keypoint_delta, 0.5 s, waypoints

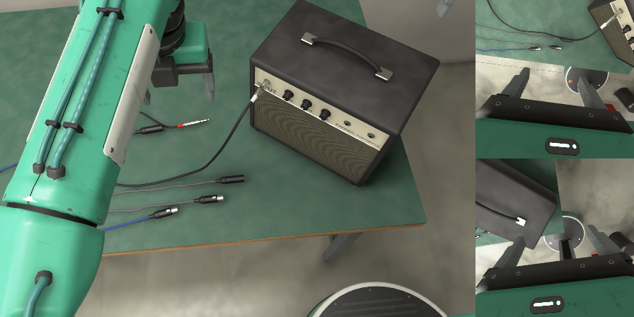R 363 444 465, 0 100 0, 100 0 9, 110. L -106 474 332, 0 100 0, 100 0 5, 86. Camera 880, -3 90 43, 100 3 0

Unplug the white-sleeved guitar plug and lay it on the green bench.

R501500501 L568529565465501475534500525
